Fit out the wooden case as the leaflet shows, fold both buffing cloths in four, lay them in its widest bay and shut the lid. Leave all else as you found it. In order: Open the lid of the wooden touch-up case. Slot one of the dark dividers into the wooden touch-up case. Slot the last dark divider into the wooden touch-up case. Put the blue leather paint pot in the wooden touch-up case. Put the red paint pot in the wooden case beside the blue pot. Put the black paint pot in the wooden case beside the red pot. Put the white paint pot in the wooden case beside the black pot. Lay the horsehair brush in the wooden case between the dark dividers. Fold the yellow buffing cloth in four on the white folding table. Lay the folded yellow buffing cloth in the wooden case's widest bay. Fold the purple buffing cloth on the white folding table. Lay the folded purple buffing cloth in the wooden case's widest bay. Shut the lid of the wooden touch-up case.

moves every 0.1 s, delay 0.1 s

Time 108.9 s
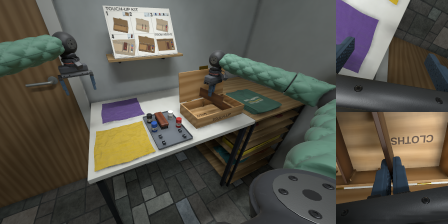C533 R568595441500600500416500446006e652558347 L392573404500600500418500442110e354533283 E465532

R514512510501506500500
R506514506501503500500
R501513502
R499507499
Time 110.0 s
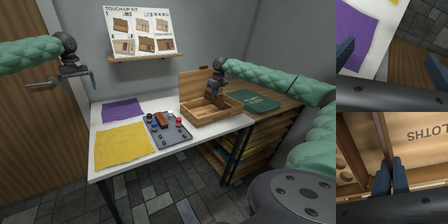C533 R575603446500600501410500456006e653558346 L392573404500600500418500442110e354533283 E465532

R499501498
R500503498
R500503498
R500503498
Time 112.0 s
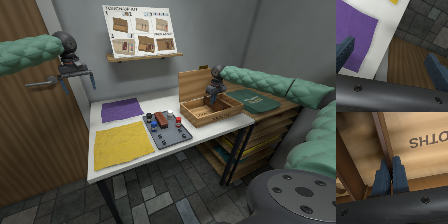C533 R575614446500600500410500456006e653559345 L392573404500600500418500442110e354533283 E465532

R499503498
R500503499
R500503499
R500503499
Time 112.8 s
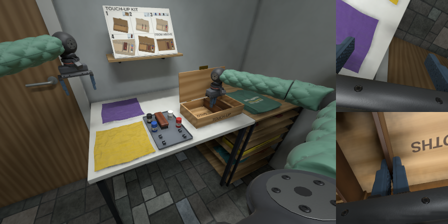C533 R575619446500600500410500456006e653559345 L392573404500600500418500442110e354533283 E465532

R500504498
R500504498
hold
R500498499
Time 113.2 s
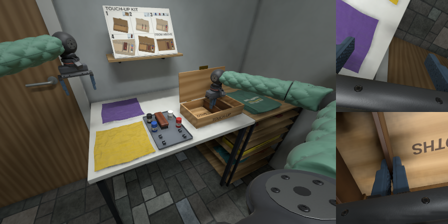C533 R575621446500600500410500456006e653559345 L392573404500600500418500442110e354533283 E465532

hold
hold
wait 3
R499498498500500500517
hold
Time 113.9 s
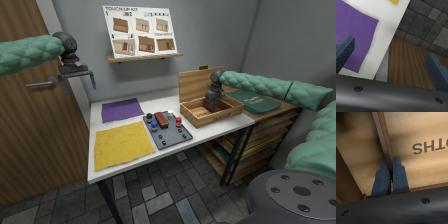C533 R575621446500600500410500456006e653559345 L392573404500600500418500442110e354533283 E465532

R500498499
R500498499
R500496499
R500486499
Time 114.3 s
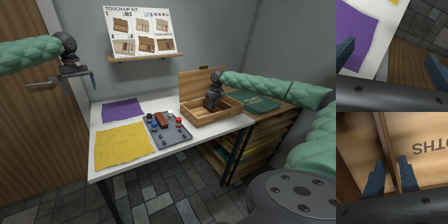C533 R575621446500600500410500456023e653559345 L392573404500600500418500442110e354533283 E465532

R499475498500500499505
R496463497
R490458494500500500503
R477465487501500501500
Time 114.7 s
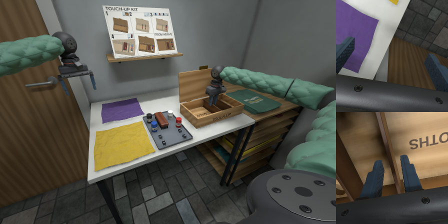C533 R574610445500600500410500456031e653559346 L392573404500600500418500442110e354533283 E465532

R465478481503500501500
R458490478503500501500
R458496477503500502504
R456498477503500502500
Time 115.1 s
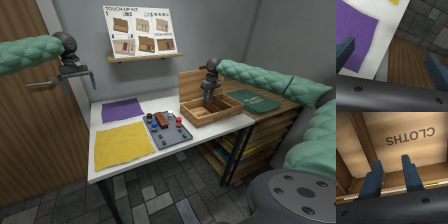C533 R561602439499600503410500456031e651559348 L392573404500600500418500442110e354533284 E465532

R457498477503500501500
R457499477502500501500
R457499476502500502505
R457499476503500502500
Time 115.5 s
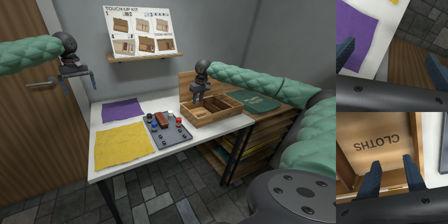C533 R540602428497600507410500456040e645563354 L392573404500600500418500442110e355533284 E465532

R457498477503500502500e479510520
R456498477503500502500
R455497477503500501504
R456498476503500501500
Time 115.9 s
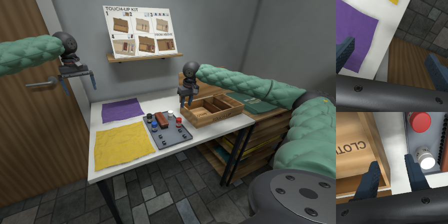C533 R524602420495599512410500456040e640566359 L392573404500600500418500442110e355533284 E465532

R457498477503500502500
R458498477502500502500
R457499477502500501504e465513524
R457502477503500501500
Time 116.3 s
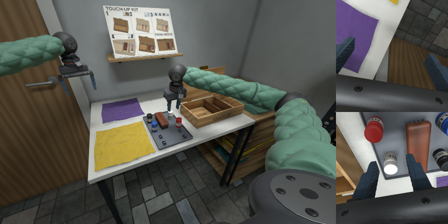C533 R503602409493598516410500456048e625573371 L392573404500600500418500442110e355533284 E465532

R458506478
R462511481501500501500
R469514485
R479512489
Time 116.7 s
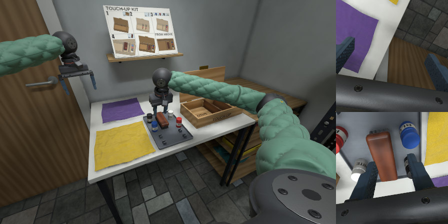C533 R487606401492598518410501457048e613578378 L392573404500600500418500442110e355533284 E465532

R485508491
R492503495
hold
hold
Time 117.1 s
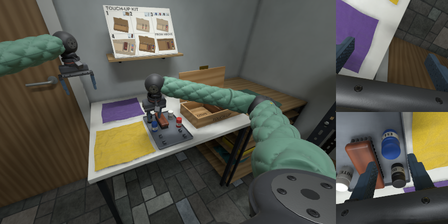C533 R481610398492598518410501456048e609580379 L392573404500600500418500442110e355533283 E465532

hold
R500506498
R500514498
R501517499500499500500
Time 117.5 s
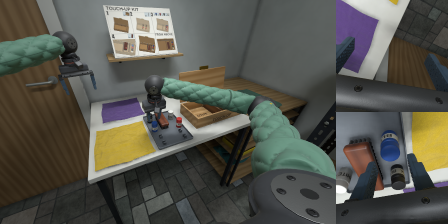C533 R481613398492598518410500456048e609582379 L392573404500600500418500442110e355533284 E465532

R501516499500499501497
R500514498
R500511498
R500505498
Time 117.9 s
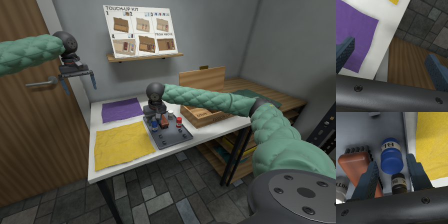C533 R481619398491598518410500456045e611583378 L392573404500600500418500442110e355533284 E465532

hold
hold
R499499499501500500494
hold
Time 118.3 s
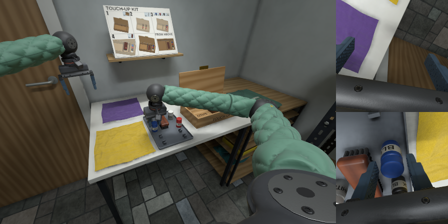C533 R482620398490598518410500456039e611584377 L392573404500600500418500442110e355533284 E465532

R500498499500500500494
hold
R500498499500500500494
hold
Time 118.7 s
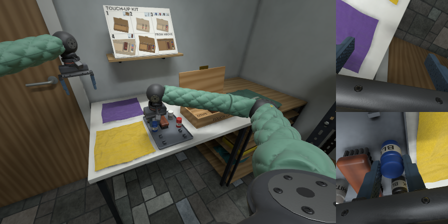C533 R481621398490598519410500456033e611584377 L392573404500600500418500442110e355533284 E465532

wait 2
R500487498e495496503
R500474498e495492504
R499461499e492490506
R500456499
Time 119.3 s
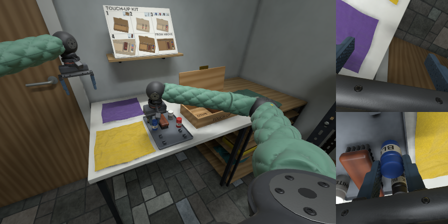C533 R482614398490598519410500456033e610581378 L392573404500600500418500442110e355533283 E465532

R504453502
R511455506
R524471513
R535484520
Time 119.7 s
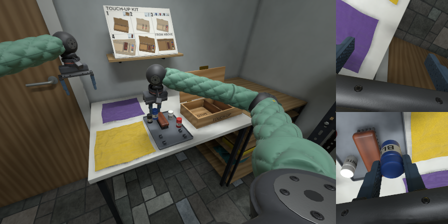C533 R485596401490598519410500456033e613575378 L392573404500600500418500442110e356533284 E465532

R540495522
R541496524
R541497524
R540497523e526491482
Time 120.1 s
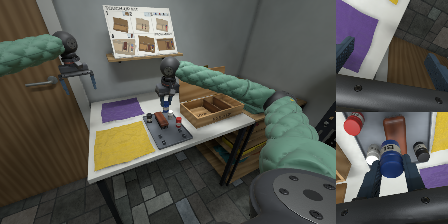C533 R502594411490598518410499456033e627571370 L392573404500600500418500442110e355533283 E465532

R541497523e524490482
R540497523e522490483
R539497523
R541496524501501499500
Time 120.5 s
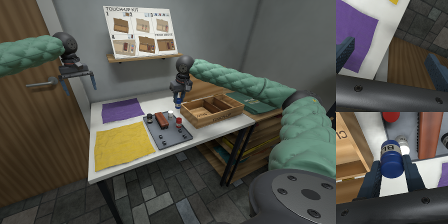C533 R519594422490598518410499456033e639565361 L392573404500600500418500442110e355534284 E465532

R541497523
R540497522
R540497524
R540497523
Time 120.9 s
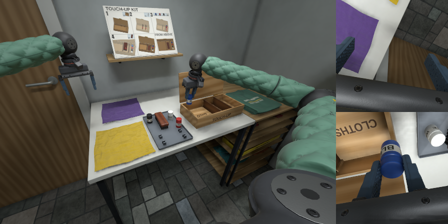C533 R537593432491598519410500456033e647561353 L392573404500600500418500442110e355533283 E465532

R540497524
R539497524
R538498524
R538498525
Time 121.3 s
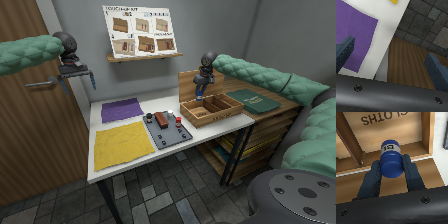C533 R554593444491598519410500456033e651559348 L392573404500600500418500442110e354534283 E465532

R538498526
R539498527
R538499526
R539499526
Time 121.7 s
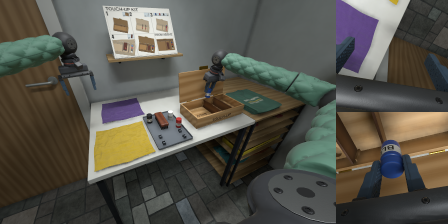C533 R570593456491598519410500456033e653558346 L392573404500600500418500442110e354534283 E465532

R538499526
R538498526
R538498526
R538500526
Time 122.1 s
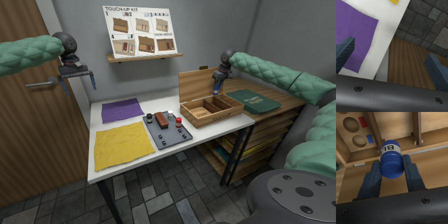C533 R587594468491598519410500456033e652558347 L392573404500600500418500442110e354534283 E465532

R532510521
R525521516
R515530509
R505531502
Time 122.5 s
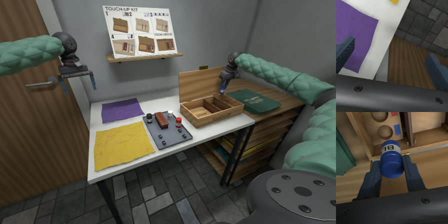C533 R600601477491598519410500456033e651560348 L392573404500600500418500442110e354534283 E465532

R500524499
R499516498
R499508498
hold
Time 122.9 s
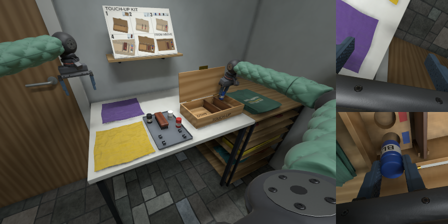C533 R600611477491598519410501456033e651560347 L392573404500600500418500442110e354534283 E465532

hold
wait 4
R499497498
hold
hold
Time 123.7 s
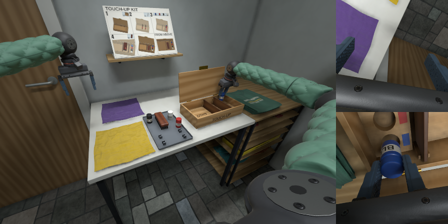C533 R600611477491598519410500456033e651560347 L392573404500600500418500442110e354534283 E465532

hold
R500499499
R501501499
R501503499
R500503499500500501500
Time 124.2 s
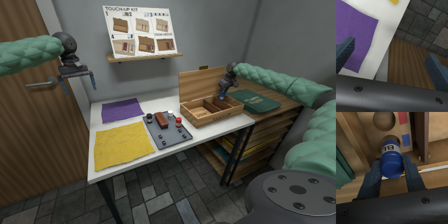C533 R600612477491598519410500456033e651560347 L392573404500600500418500442110e354534283 E465532

R500503498
R500503498
R500503498
R500504499
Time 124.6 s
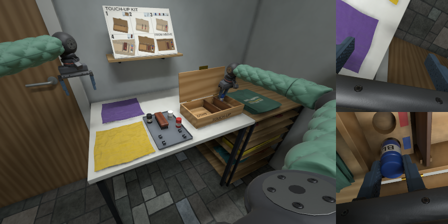C533 R600615477490598519410500456033e651560347 L392573404500600500418500442110e354534283 E465532

R500504499
R500504499
R500503498
R500503498
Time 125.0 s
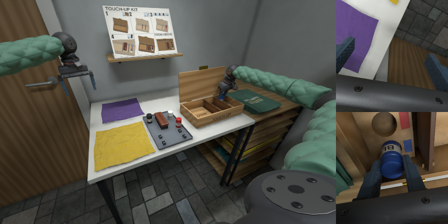C533 R600618477490598519410500456033e651561347 L392573404500600500418500442110e354534283 E465532

R500503498
R500503499
R500503499
hold
